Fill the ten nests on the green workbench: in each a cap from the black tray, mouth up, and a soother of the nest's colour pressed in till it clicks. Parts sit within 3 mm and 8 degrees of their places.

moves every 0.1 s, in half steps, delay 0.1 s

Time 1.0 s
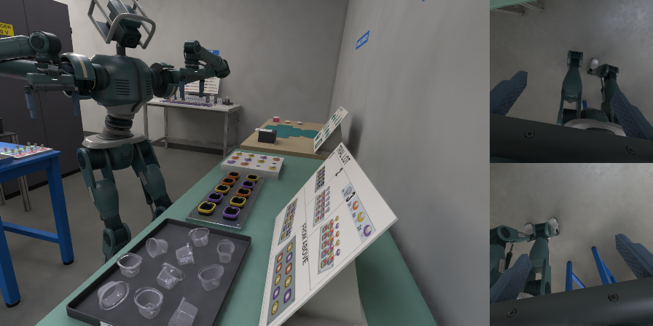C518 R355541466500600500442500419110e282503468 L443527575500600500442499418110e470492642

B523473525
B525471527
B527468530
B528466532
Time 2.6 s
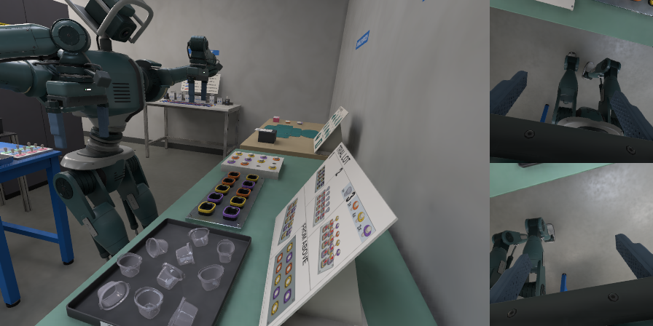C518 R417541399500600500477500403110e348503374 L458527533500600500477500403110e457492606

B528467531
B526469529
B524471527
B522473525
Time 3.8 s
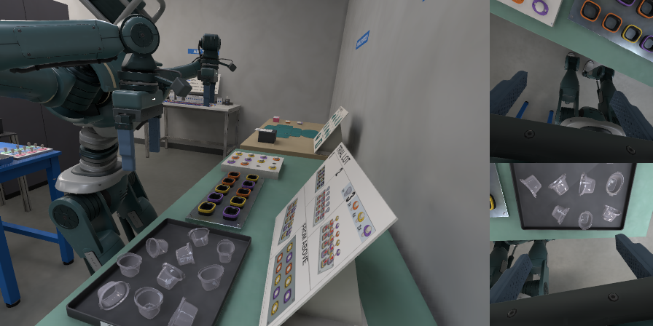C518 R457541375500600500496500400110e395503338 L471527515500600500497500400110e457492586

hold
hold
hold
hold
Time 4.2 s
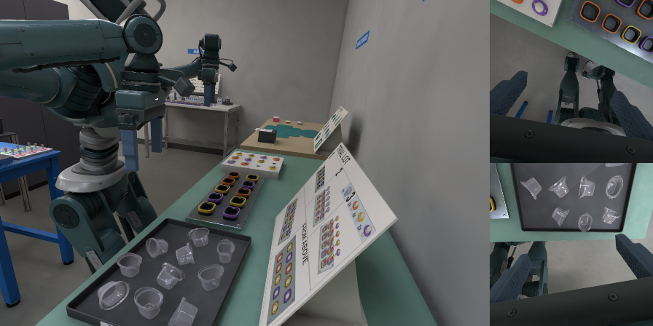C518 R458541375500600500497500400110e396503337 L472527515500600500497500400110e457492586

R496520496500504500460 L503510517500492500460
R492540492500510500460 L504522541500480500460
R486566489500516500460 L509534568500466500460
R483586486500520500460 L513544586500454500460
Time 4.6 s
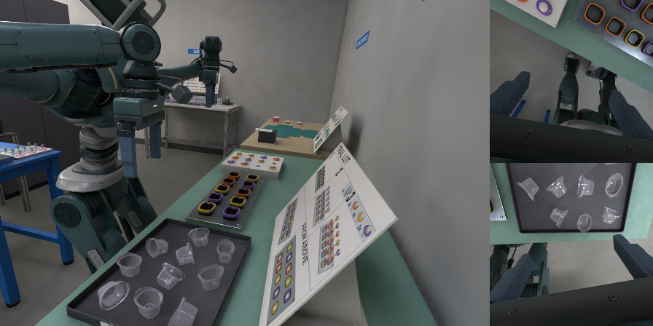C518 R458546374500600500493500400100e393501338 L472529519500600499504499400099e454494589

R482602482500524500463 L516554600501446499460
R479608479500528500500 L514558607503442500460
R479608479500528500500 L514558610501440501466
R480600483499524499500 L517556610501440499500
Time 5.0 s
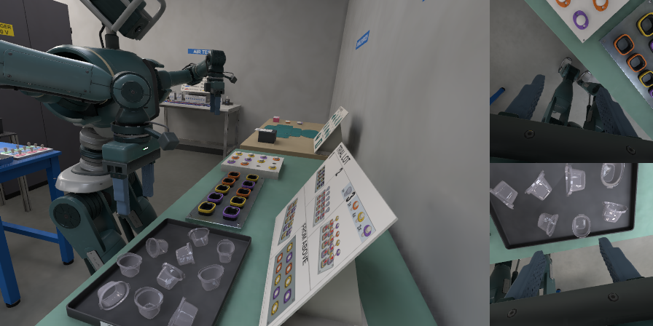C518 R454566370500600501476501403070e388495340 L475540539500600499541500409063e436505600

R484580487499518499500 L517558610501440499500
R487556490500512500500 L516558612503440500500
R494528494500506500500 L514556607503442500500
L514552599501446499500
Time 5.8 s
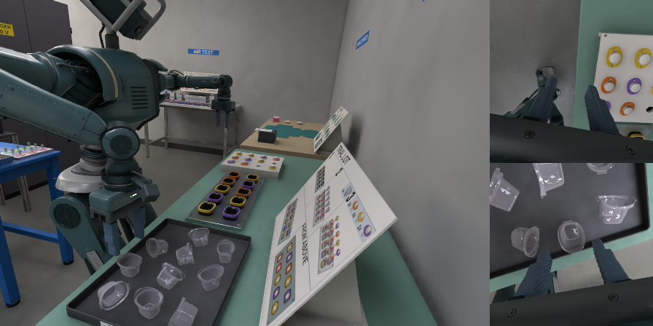C518 R450585367500600500461500408054e391495339 L480562580500600500592500461038e411513606

hold
hold
hold
R503520497
R504542496
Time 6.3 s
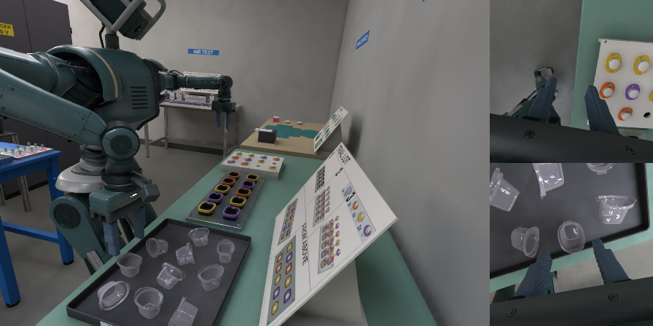C518 R450585367500600500461500408054e391495339 L481563581500600500593500462038e410513606

R503548497500502500500
R500542500
R500530503500500500500
R499520501500500500478
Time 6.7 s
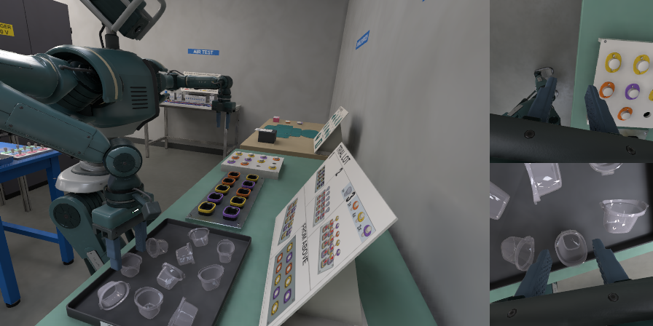C518 R451594366500600500460500408054e395499338 L481562581500600500593500462038e410513606

R500508500500500500500
hold
hold
hold
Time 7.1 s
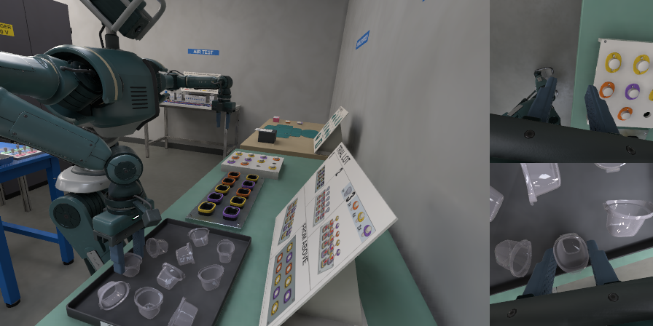C518 R451596366500600500461500408039e396501337 L481562581500600500593500462038e410513606

hold
hold
R500498500500500500497
R500494500
R501472499
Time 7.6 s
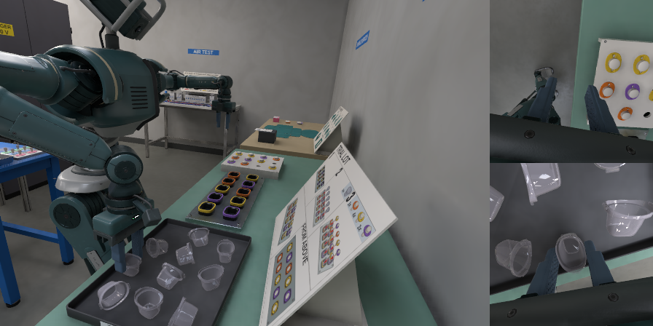C518 R451596366500600500461500408035e396501337 L481563581500600500593500462038e410513606

R504450504e480486506
R516442527500506500500e489504500
R530446552500514500500
R545464582500524500500
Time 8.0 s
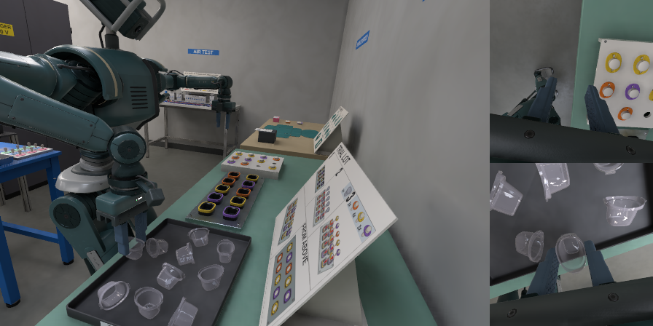C518 R453586370500600500458500409035e393499338 L481562581500600500593500462038e410513606

R555480606500532500500
R559492616500536500500
R559498616500538500500
R558500617500538500500
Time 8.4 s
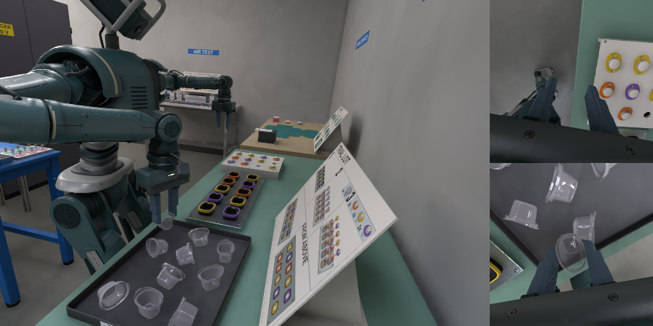C518 R464582392499600500438500421035e411517336 L481562581500600500593500462038e410513606

R555498620500536497500
R551500622500536497500
R548500622501536499500e620554589
R545500622501536501500e616518590
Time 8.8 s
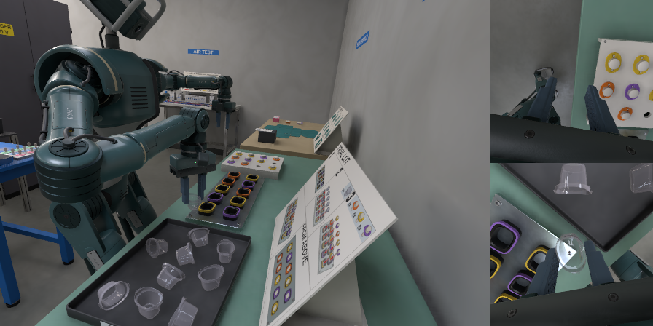C518 R475582413500600499422500438035e440539349 L481562581500600500593500462038e410513606

R544500623500536500500e609496595
R541500623501536499500e596486599
R538500623501536499500e582488605
R534500624501536499500e571490610
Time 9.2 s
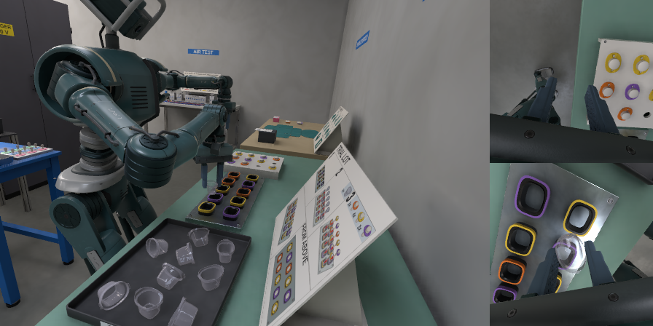C518 R486582442500600499407499464035e463540370 L481562581500600500593500462038e410512606

R530500626501536499500e559484613
R530500626501536499500e547486617 L501500501
R528500627501536499500
R526500627503536500500
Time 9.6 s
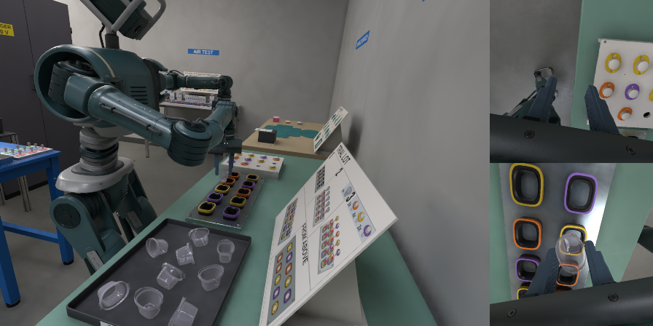C518 R493582469500600499401500490035e476537395 L481563581500600500593500462038e410512606

R523500627503536500500
R521504623501534499500
R518510615501532499500
R516518589503522500500
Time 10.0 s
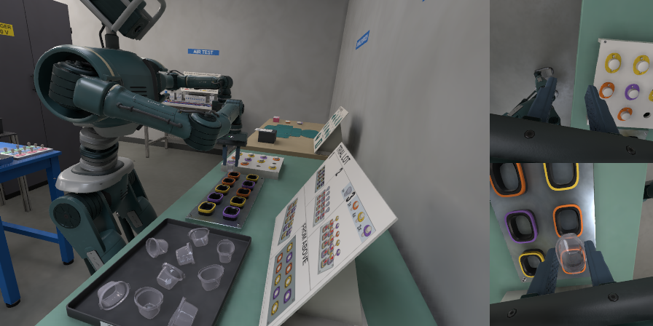C518 R498582495499600498401500515035e479536422 L481563581500600500593500462038e410512606

R511524559504510499500
R507518527
R501508507501500499500
hold
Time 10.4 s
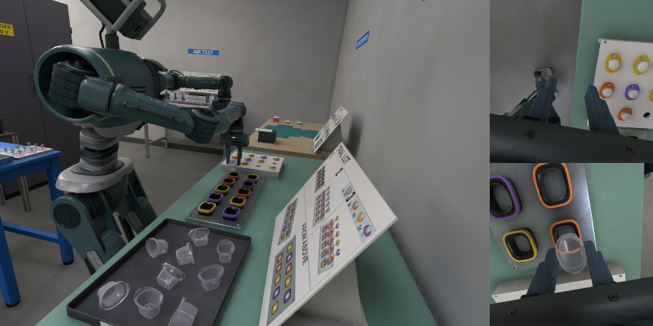C518 R500586506500600500403500523035e476535436 L481563581500600500593500462038e410512606

hold
R507518496501502501500
R513536493
R510538493501502499500
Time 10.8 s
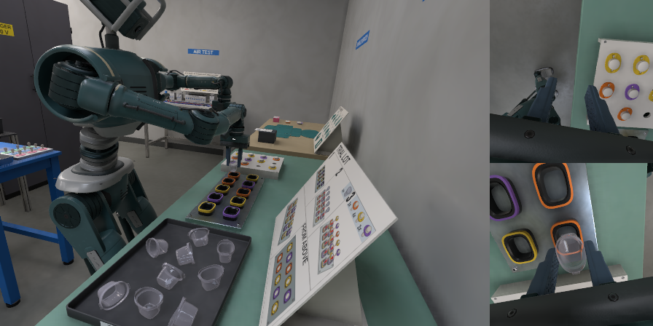C518 R500588506500600500403500524035e476535436 L481563581500600500593500462038e410512606

R503528497
R499518501500500500500
R500512500499500501516
hold
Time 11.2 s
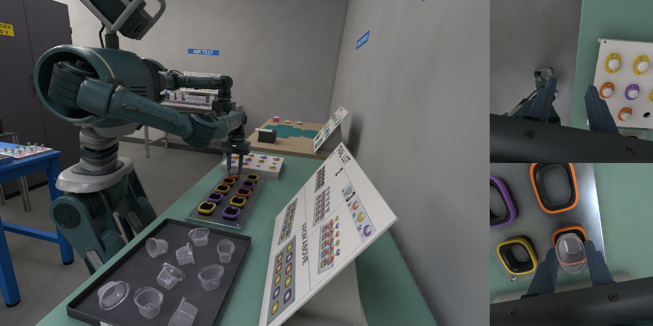C518 R501594505500600500403500524035e475538435 L481563581500600500593500462038e410512606

R500502500
hold
hold
R500496500
R500488500
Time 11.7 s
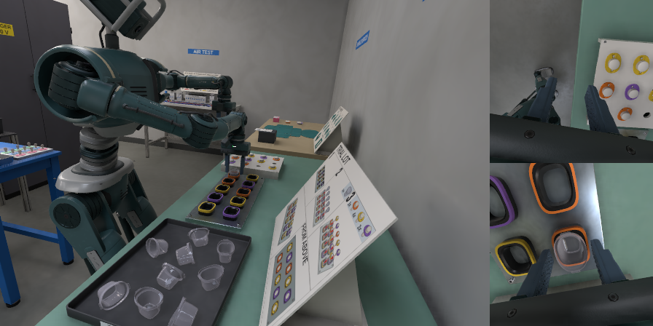C518 R501594505500600500403500524051e475538436 L481563581500600500593500462038e410512606

R500468500
R503452494501500499500
R511452466503502497500e514492460
R521464434504506496516
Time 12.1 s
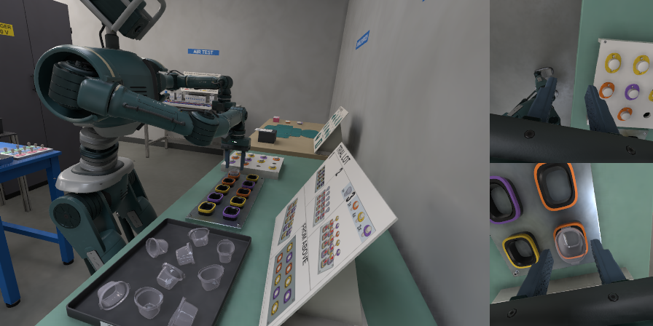C518 R501588505500600500403500524051e476536435 L481563581500600500593500462038e410512606

R530480402507510493500
R534488387508512489500
R531496378508512489500
R528500378510512490500
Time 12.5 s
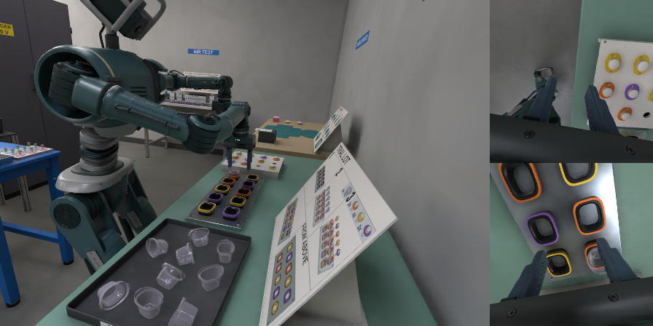C518 R507583486506600505405505530067e479537414 L481563581500600500593500462038e410513606

R523502376510514490500
R517502376511514489500
R506500376511514489500
R496502377513514490500
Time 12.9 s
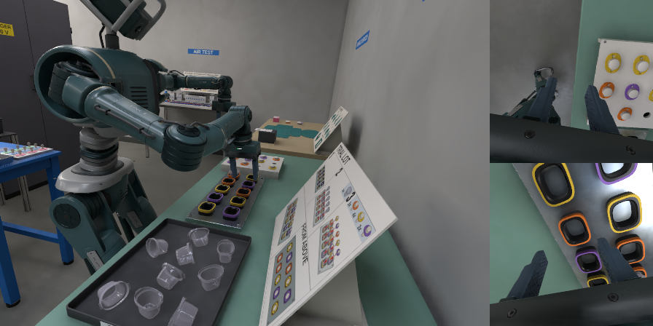C518 R511582460516598512409510540067e473538386 L481563581500600500593500462038e410513606

R484500377514514489500
R473502377514514489500
R459502383514514489500
R448500388516514490500
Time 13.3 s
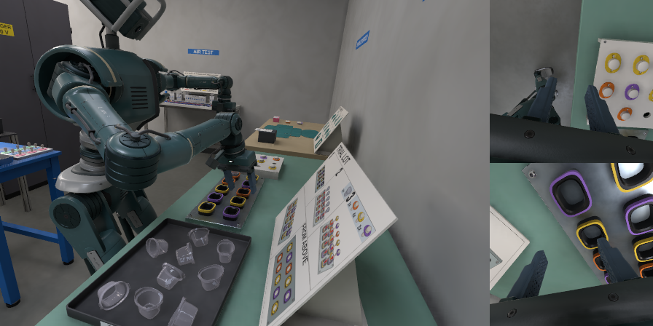C518 R508582433526595520415513550067e455538360 L481563581500600500593500462038e410513606

R433500394514514492500
R425502400514512492500
R416502405514512492500
R411500411514512492500
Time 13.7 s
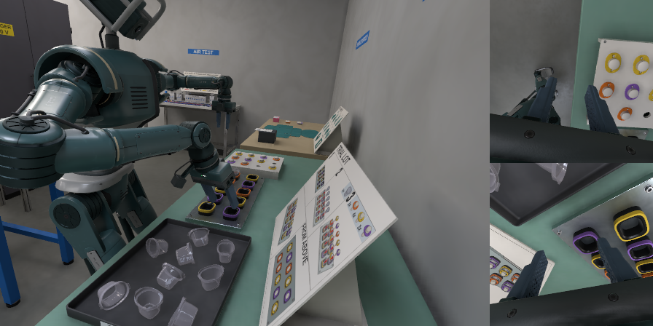C518 R494582411535590527421513560067e426528341 L481563581500600500593500462038e410513606

R405500417516510493500
R402504422516510493500
R414506434514510494500
R424508446513506496500e432420528
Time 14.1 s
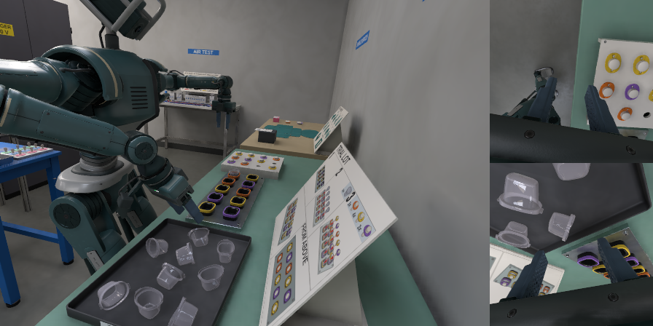C518 R474583393543584533427511568067e397503337 L481563581500600500593500462038e410513606

R436512453508504497500e445450524
R452520460503504497500e462478516
R466522475501502499500
R484514490
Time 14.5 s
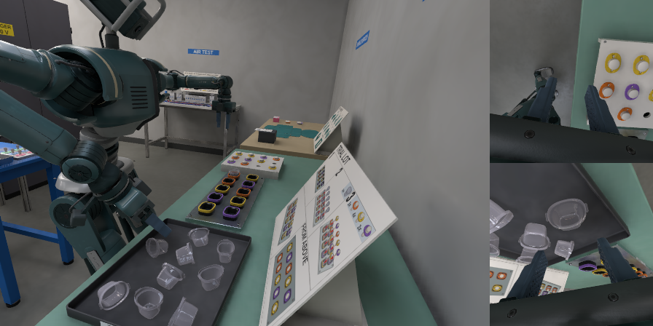C518 R462584384548580536431509572067e385491342 L481563581500600500593500462038e410512606

hold
hold
R501514496
R503528494
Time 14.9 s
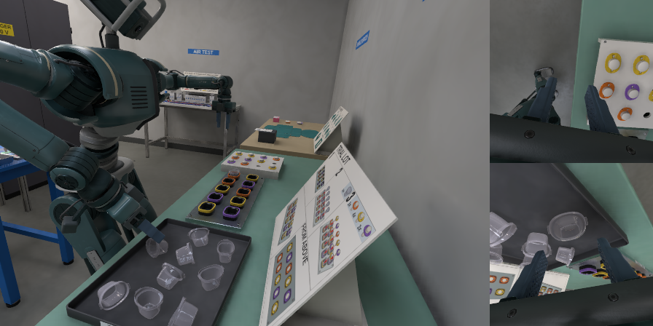C518 R459587382548580536431509572067e383491342 L481563581500600500593500462038e410512606

R503536497
R501532501
R499524501
R500514500
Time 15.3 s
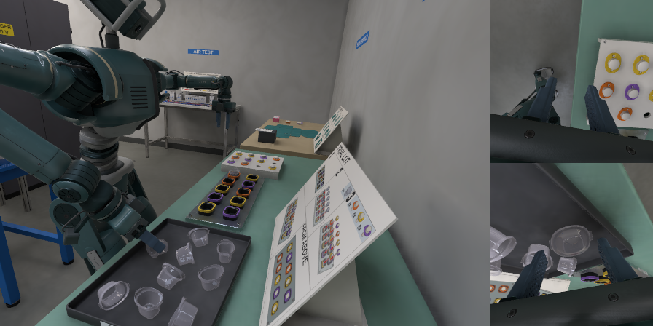C518 R459593381548580536431509572067e388494340 L481563581500600500593500462038e410512606

R504506493
R508502492
R506506494
R501514499
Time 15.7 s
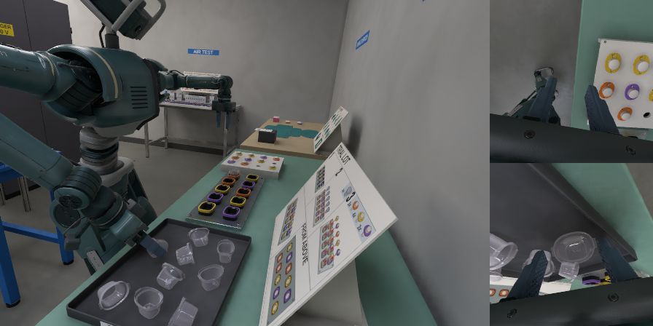C518 R460595380548580536431509572067e389496339 L481563581500600500593500462038e410512606

R500514500
R500508500500500500478
R500504500
hold
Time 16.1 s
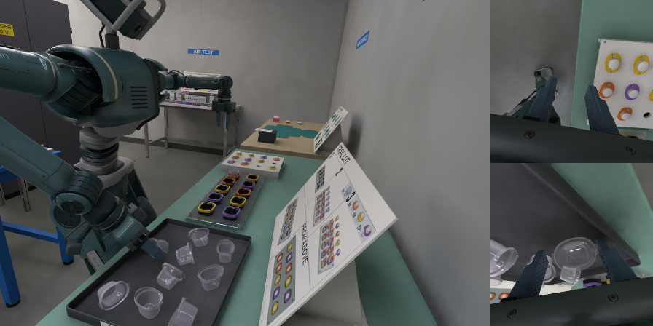C518 R460598380548580536431509572065e391497339 L481563581500600500593500462038e410512606

hold
hold
R500500500
R500494500
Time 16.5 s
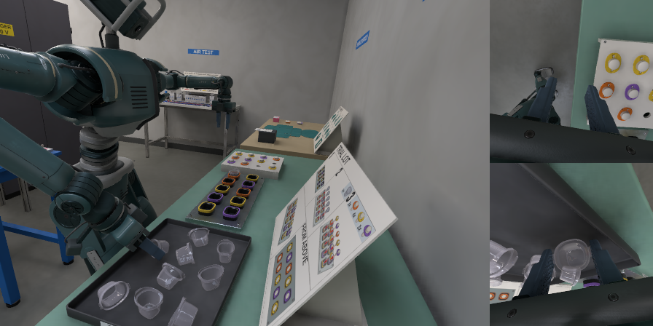C518 R460598380548580536431509572047e391498339 L481563581500600500593500462038e410512606

R500472500500500500496
R503448503501502501500
R516436516501504507500
R530436535501506513500
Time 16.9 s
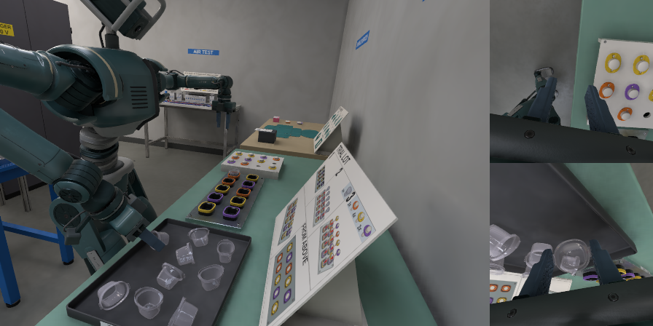C518 R460592380548580536432509572047e387494340 L481563581500600500593500462038e410512606

R541454552503510523500
R548472562503514528500
R554484568503518531500
R558490575501520535500
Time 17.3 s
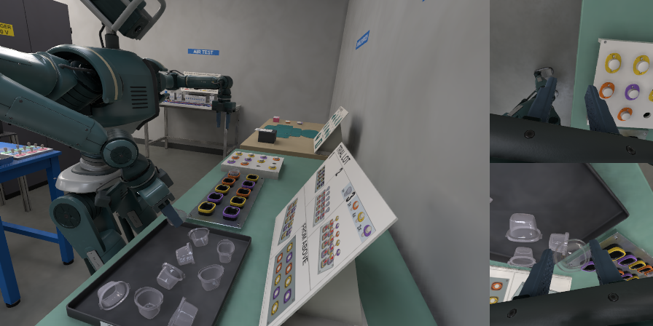C518 R469582392535587535437495577047e393496339 L481563581500600500593500462038e410512606

R561496586500524540500
R559500596497526542500e654644524
R557500602496526544500e668620555
R551498610494524545500e668596583
